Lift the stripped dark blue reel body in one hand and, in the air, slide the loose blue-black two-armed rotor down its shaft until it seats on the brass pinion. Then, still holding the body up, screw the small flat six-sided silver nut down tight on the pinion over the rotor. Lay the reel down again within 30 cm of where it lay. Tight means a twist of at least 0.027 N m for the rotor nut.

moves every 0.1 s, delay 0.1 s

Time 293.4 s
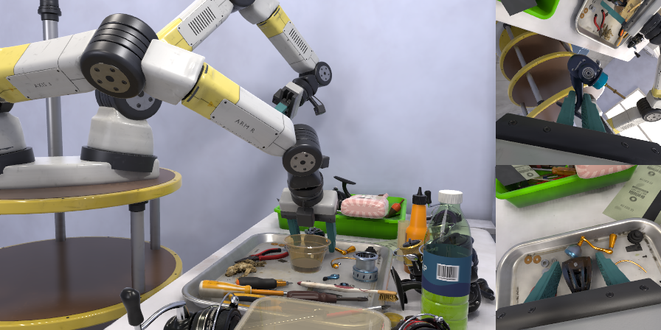C506 R539570491520583552593499464065e449474436 L512508551440558444508435424013e491418553

hold
hold
R499499500500500499460
R499499500500500499490
R499499500500500500490
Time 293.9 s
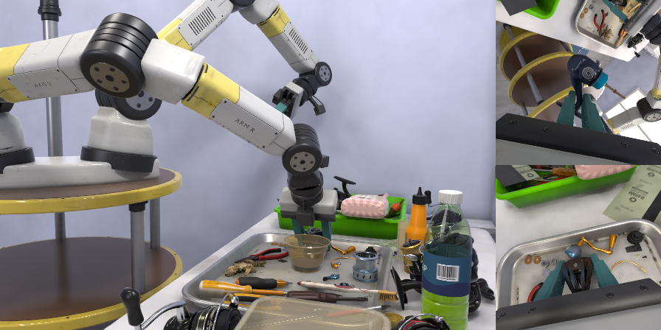C506 R539570491521583552593499464046e449474436 L512508551440558444508435424013e491418553

R498491500500500500490
R498475500
R498463500500500501500
R496461502502501502500
R493463506507507508500
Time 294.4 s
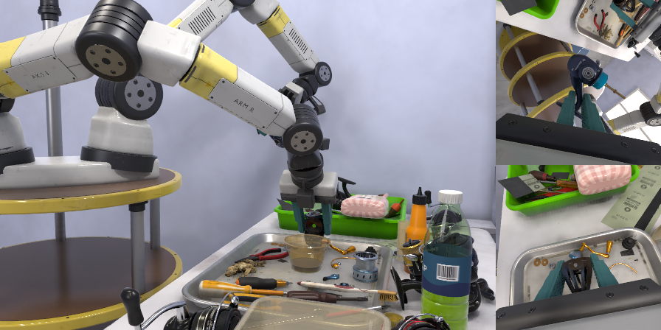C506 R538555492520582553593503462046e447465435 L512508551440557444508435424013e491418553

R490466509513516517500
R488467513517521523500
R486468515519521526500
R486467515518520528500
R486467515517518529500
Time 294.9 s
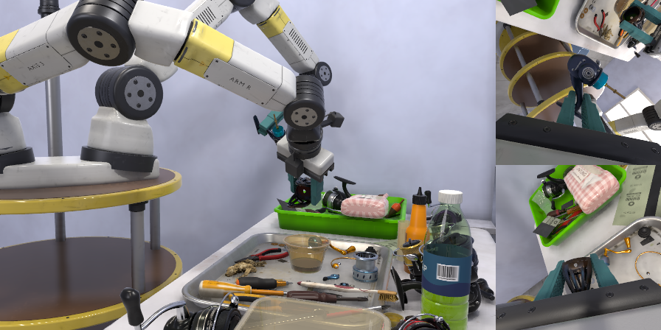C506 R533539498510570570564550441046e445461433 L512508551440558444508435424013e491418553

R486467516516517531500
R486468515515516532500
R485468515514514533500
R484469515513513534500
R483470517512511535500
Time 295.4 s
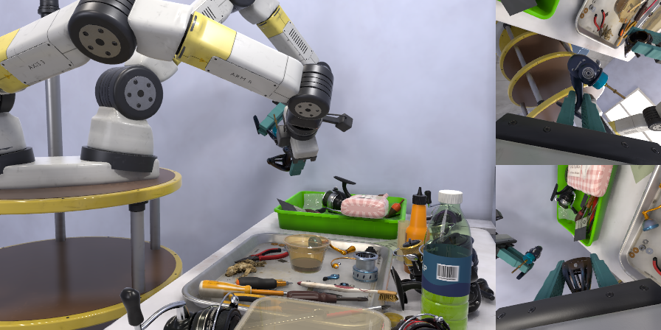C506 R526521506496550587502587450046e445460434 L512508551440558444508435424013e491418553

R482472519511510535500
R481474520510508536500
R479475520509506537500
R479476520508504538500e503505503
R480477520507503538500e504506504
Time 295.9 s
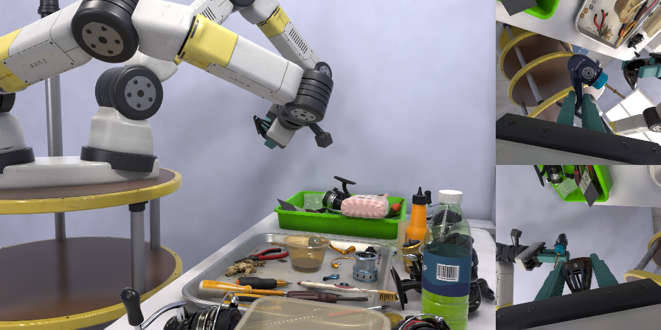C506 R516507517483525595438572470046e446460436 L512508551440558444508435424013e491418553

R484482522505501532500e505505507
R489488525503500522500
R493493520502500513500
R496497510
hold
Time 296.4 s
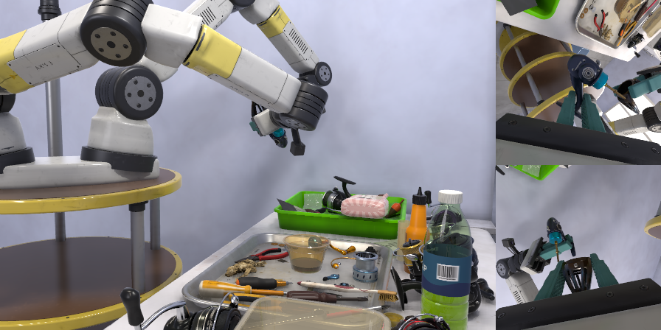C506 R511501527477512597415546474046e448461439 L512508551440558444508435424013e491418553

hold
hold
R503493509501499500500
R507486517503499500500
R508485521503499500500
R508486519503499500500
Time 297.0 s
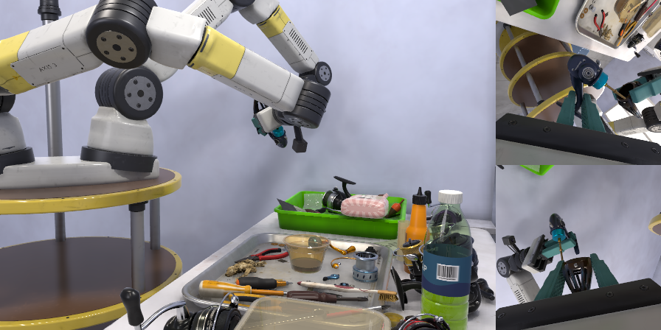C506 R514497532475509596415546474046e450462444 L512508551440558444508435424013e491418553

R506491517
R504498514502500500500
R503504511
R502508508
R501506506
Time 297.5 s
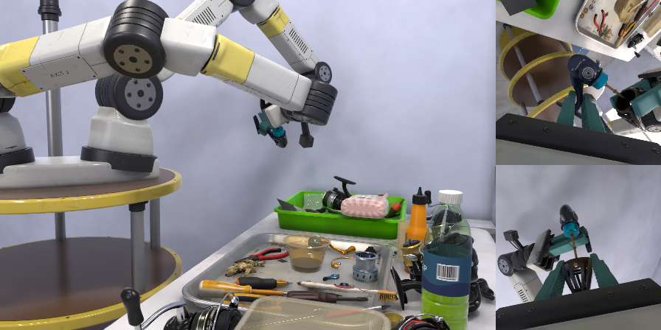C506 R517497539475506597415547475046e454466450 L512508551440558444508435424013e491418553

R499504505
R499503503
R499502501
R500501501
R500500502
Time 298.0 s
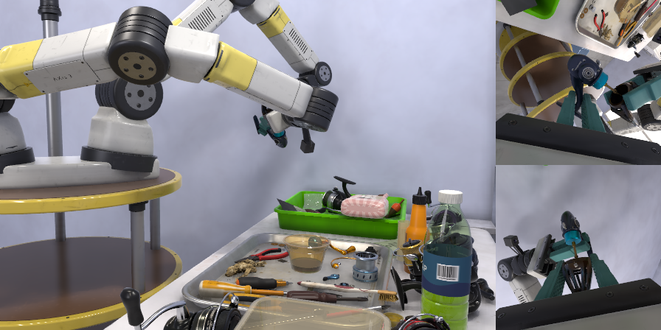C506 R518499540475506597415547475046e454468451 L512508551440558444508435424013e491418553

R499501503
R498502502
hold
hold
R499499501
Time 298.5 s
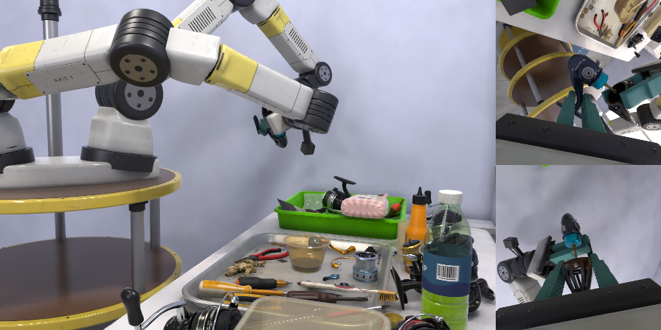C506 R518500541475506597415547475046e454469452 L512508551440558444508435424013e491418553

hold
R499500501
R500505505
R501510510
R502513512
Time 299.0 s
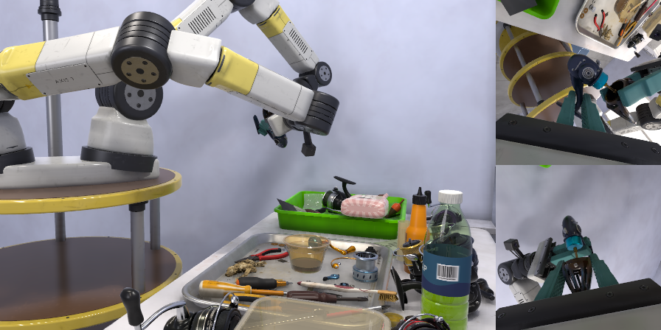C506 R519502543474506597415547475046e456471454 L512508551440558444508435424013e491418553

R502513511
R501508508
R499503505
R499501502
R499501500
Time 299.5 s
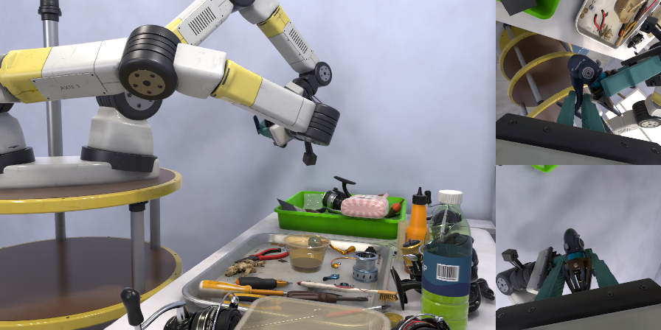C506 R520506547475506597415547475046e457474457 L512508551440558444508435424013e491417553

R499501500
R499500501
R499500502
R499499502
hold
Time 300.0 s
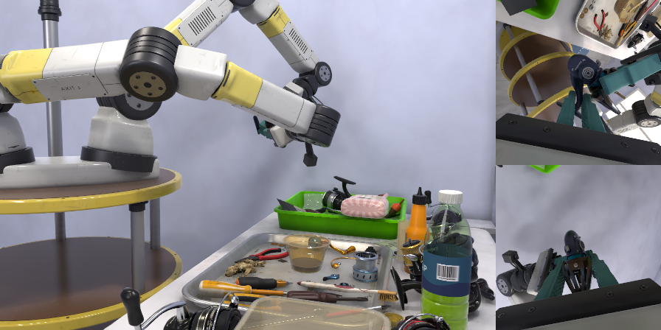C506 R521507547475506597415547475046e457475458 L512508551440558444508435424013e491417553

R498499501
R498500501
R499501501
R499501501
hold
hold
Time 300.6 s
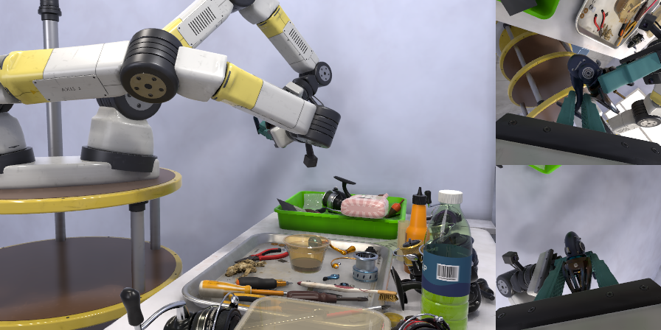C506 R521507547475506597415547475046e457476458 L512508551440558444508435424013e491418553

R499501502
R499502503
hold
R498501502
hold
R498501501
R499500501
hold
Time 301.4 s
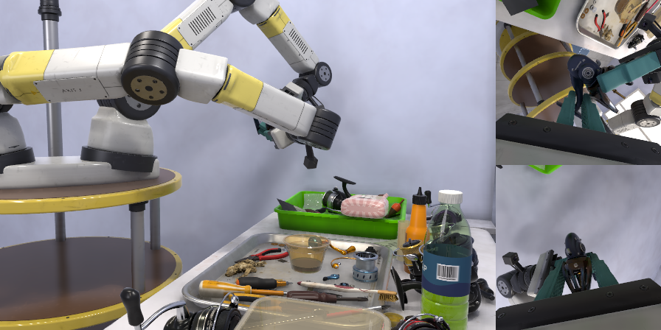C506 R521508548475506597415547475046e457476459 L512509551440558444509436424013e491418553

hold
R498501502
hold
hold
R498501502499500500512
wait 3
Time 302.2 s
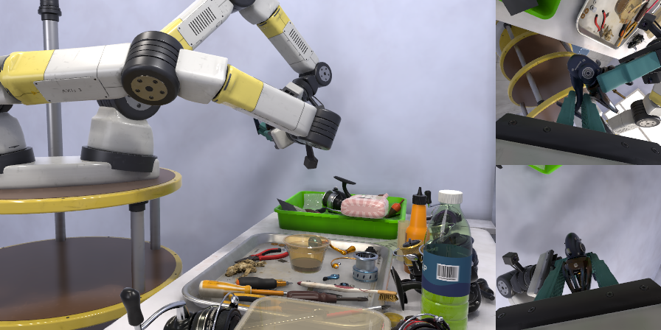C506 R521508548475506597415547475058e458477459 L512508551440557444509435424013e491418553

hold
hold
R501498492
R505497477
R508498466
R507501465
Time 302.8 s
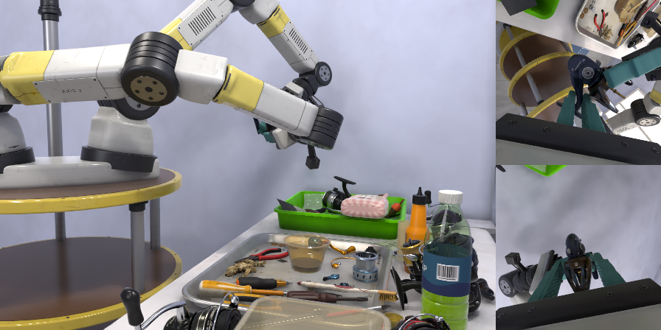C506 R523508539475506597415547475058e457478458 L512508551440558444508435424013e491417553

R505507469496500499500
R503514474488500496500
R501519477482500494500
R500524479479499493500
R500527480478499493500
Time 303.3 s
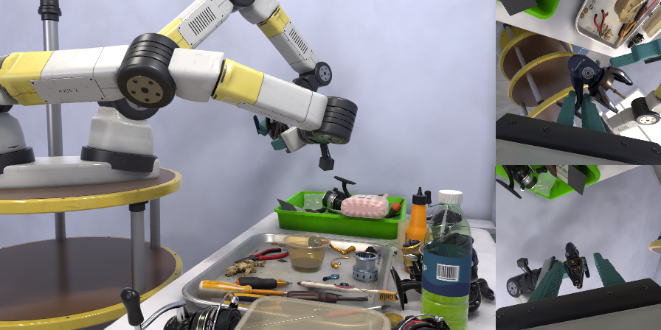C506 R526515526476526593418546466058e457475456 L512508551440558444508435424013e491418553

R499528480478500493500
R499528478478500493500
R500527478478500494500
R500527479479499494500
R500526478478499493500
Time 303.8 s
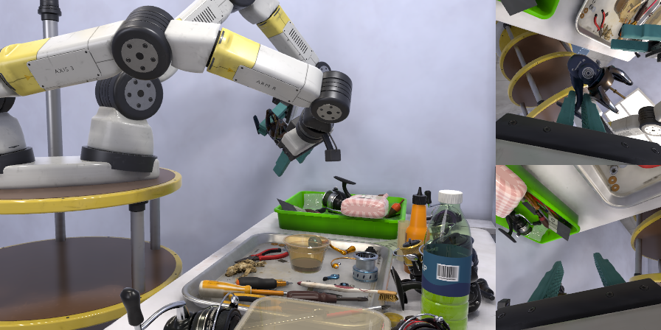C506 R526533513481567572424536446058e455462457 L512508551440558444508435424013e491418553

R500526479478499493500
R500526481478500493500
R500527485478500493500
R500526488478499494500
R500525491478499494500
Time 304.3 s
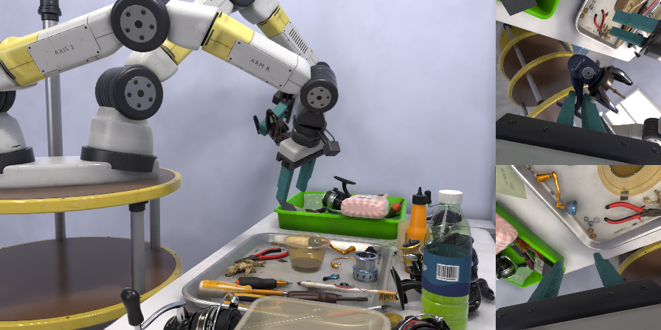C506 R527548503489592539428520433058e453451466 L512508551440558444508435424013e491418553

R501525494478499493500
R500525495478499493500
R500525495478500494500
R500518496483500495500
R499508499
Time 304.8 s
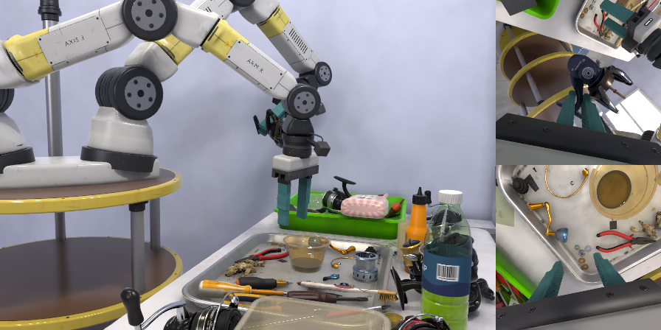C506 R528560500499600504430502428058e453448485 L512508551440558444508435424013e491417553

R499501500498500499500
hold
hold
hold
R500503500500499500460
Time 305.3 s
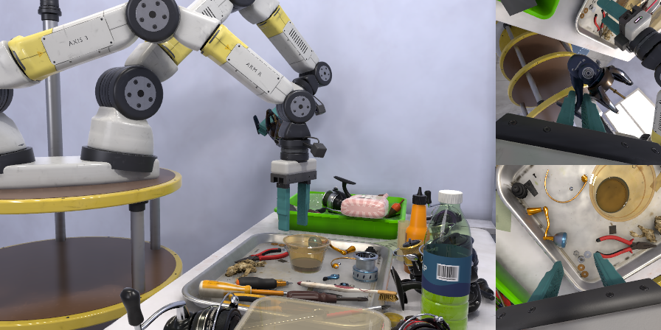C506 R528561500500600500430500428058e453448486 L512508551440558444509435424013e491417553

R501506499500498500460
R502508499499498500460
R503507499
R502507499500499500467
R501508498500498500500
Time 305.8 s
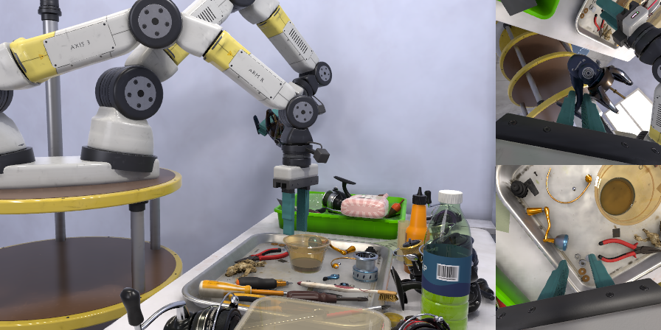C506 R530566499500600500433500426018e454453486 L512508551440558444508435424013e491417553

R501511499
R500514501
R499515501
R499512501
R498506501
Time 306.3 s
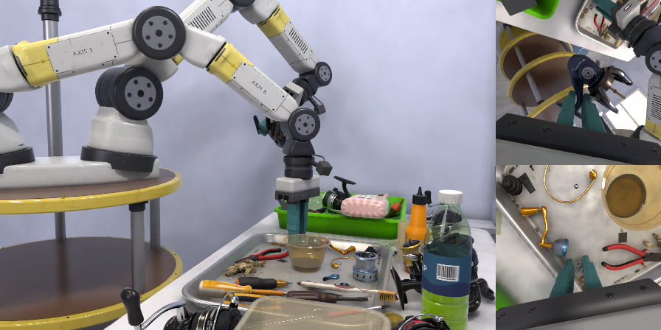C506 R530572499500600500433499425017e456458487 L512508551440558444508435424013e491417553

R497501502
R497499502
R497500502
R497501501
R498502501
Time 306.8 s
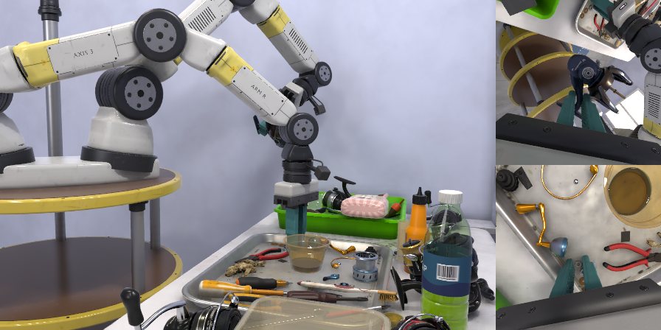C506 R529573499500600500434500425017e456458487 L512508551440558444508435424013e491417553

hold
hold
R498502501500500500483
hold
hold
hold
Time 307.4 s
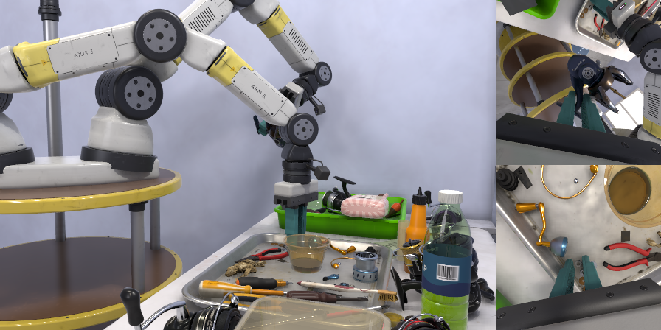C506 R529573499500600499434499425012e456458487 L512508551440558444508435424013e491418553

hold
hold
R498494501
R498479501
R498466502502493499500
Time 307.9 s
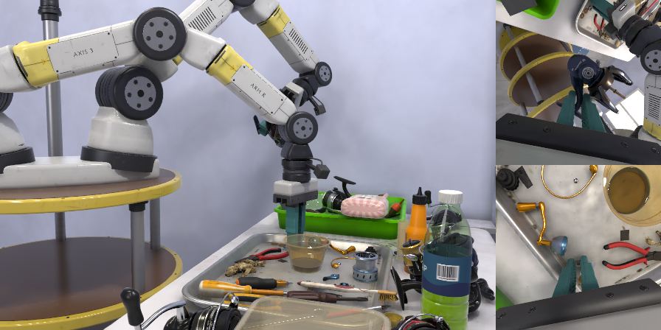C506 R529568500500600500435500424012e455455487 L512508551440557444509435424013e491418553

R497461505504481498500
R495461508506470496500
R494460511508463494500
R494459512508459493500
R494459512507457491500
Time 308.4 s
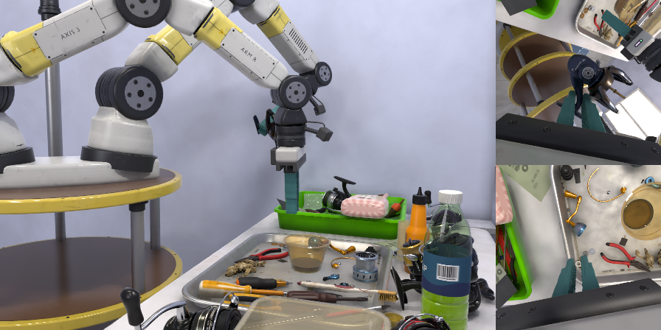C506 R527546505507599514494515401012e448439475 L512508551440558444509435424013e491418553

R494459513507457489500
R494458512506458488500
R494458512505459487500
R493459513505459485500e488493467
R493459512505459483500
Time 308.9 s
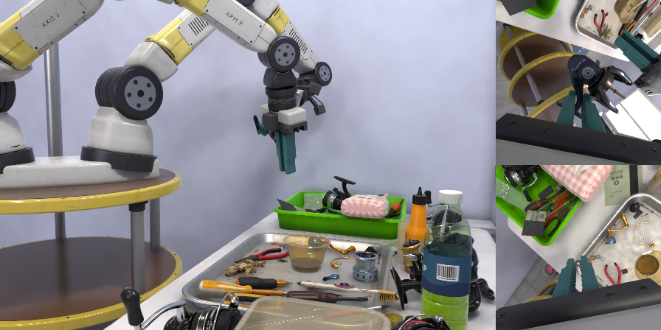C506 R524524512514594532570514430011e440430458 L512508551440557444509435424013e491418553

R494459512504460482500
R493459514503461481500
R491460516503461479500
R489463519503462477500
R488465522502463476500
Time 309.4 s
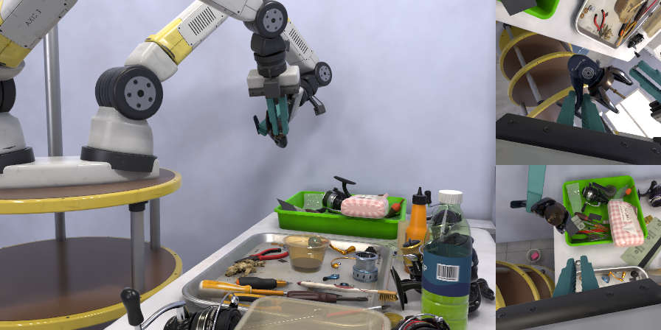C506 R521504519519586547598484489011e432428444 L512508551440557444509435424013e491418553

R486467524501464475500
R486469525501465473500
R489477523501472477500
R494489520501483485500
R498501518500491493500
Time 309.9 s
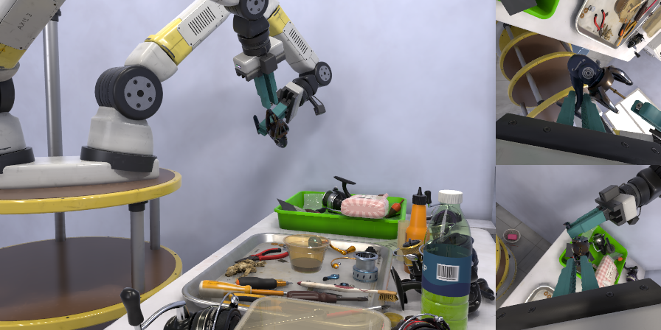C506 R516491532524576560574445540011e430430436 L512508551440558444508435424013e491418553

R501510516
R502511511
hold
hold
R498499500
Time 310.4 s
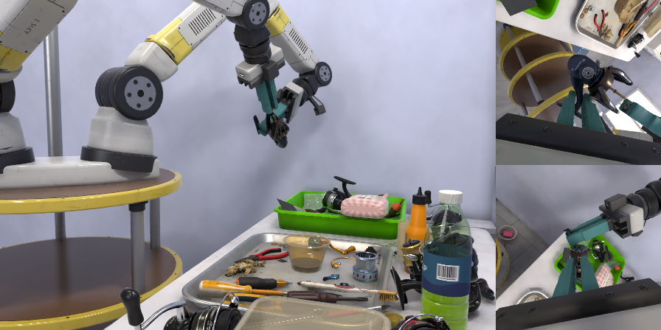C506 R517494536524576560573445541011e433432439 L512508551440558444508435424013e491418553

hold
R499500500
R501502500500500499500
R502504499
R502504499
R502503500
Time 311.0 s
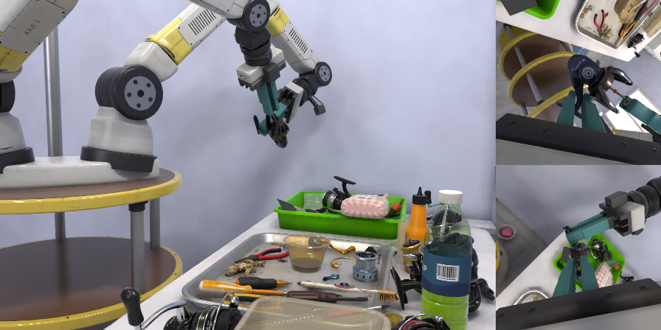C506 R518496535524576560572445541011e434433438 L512508551440558444508435424013e491418553

R500502502
R499502503500501499500
R499503503
R500503503
R501504504
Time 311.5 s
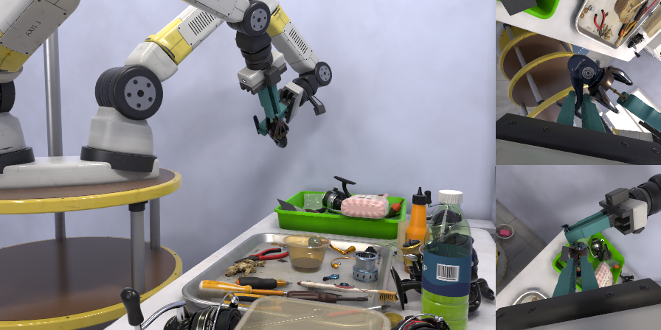C506 R519498536525576560572444540011e434433439 L512508551440558444508435424013e491418553

R500503504
R499501502
hold
hold
R499503503500499501500
R500506505
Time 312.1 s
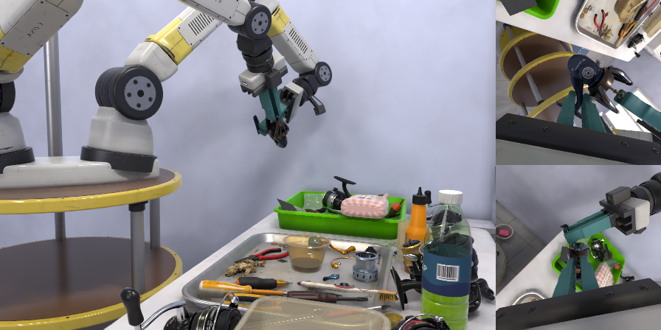C506 R519499537524576560572444541011e436434440 L512508551440558444508435424013e491418553

R501507506
R501506506
R500506506
R500506506
R500505505
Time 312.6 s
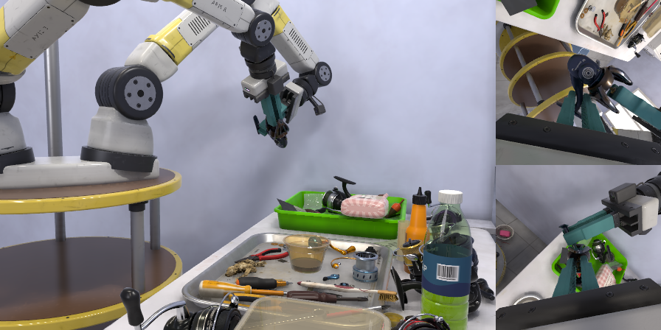C506 R520503540524576560573445541011e438436442 L512508551440558444508435424013e491418553

R501504505
R500503504
R500503503
hold
R499501502501502501500
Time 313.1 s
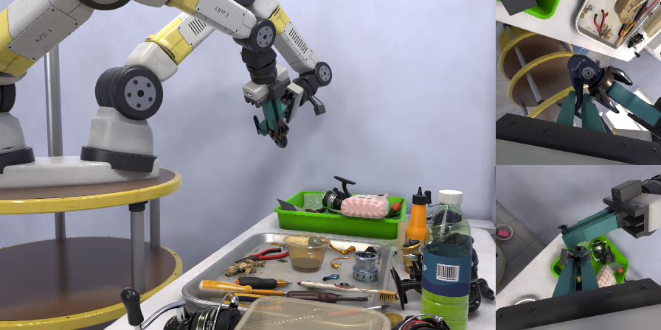C506 R521506542524576560573445541011e440438444 L512508551440558444508435424013e491418553

R498500502503510507500
R498500501505518514500
R498500501507521518500
R499500500507522518500
R499500500507522518500
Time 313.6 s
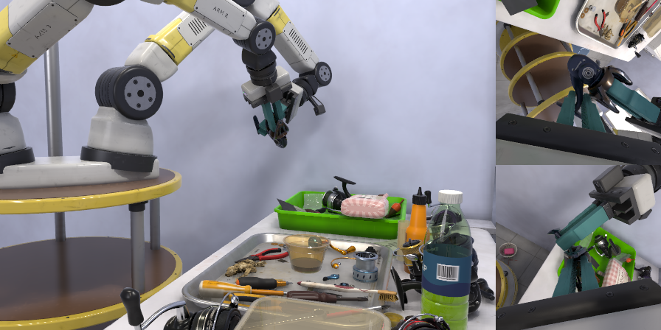C506 R521506542524576561592463510011e438434446 L512509551440558444509436424013e491418553

R499499501507523518500
R499499501506523518500
R498499501506520516500
R498498499504512510500
R497497498
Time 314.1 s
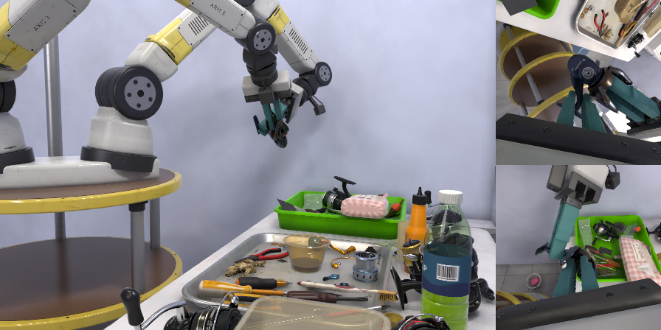C506 R521506542524576561596491473011e437429450 L512508551440557444509435424013e491418553

R498497498
R498497499
R498498499500500500500
hold
hold
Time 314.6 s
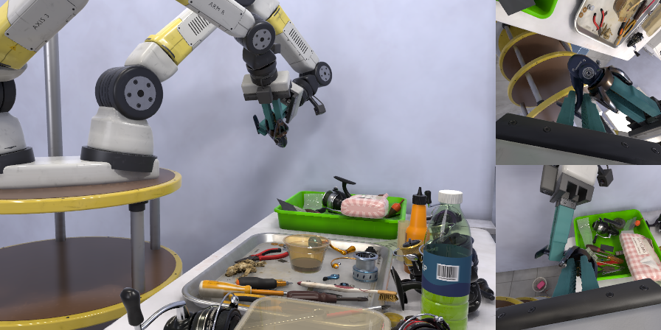C506 R521505542524576561595493471011e436429450 L512508551440557444508435425013e491418553

R499499501
R499501502500502502500
R499501502505517513500
R499500501510533526500
R498500501512539531500
R498500501512540532500
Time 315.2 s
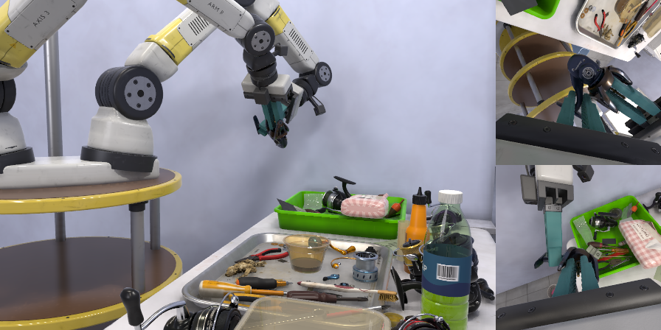C506 R521506542524576561579521442011e435425455 L512508551440558444509435424013e491418553

R498500501512540533500
R498500501512541533500
R498500501512541532500
R498500501512540532500
R498500501513540532500
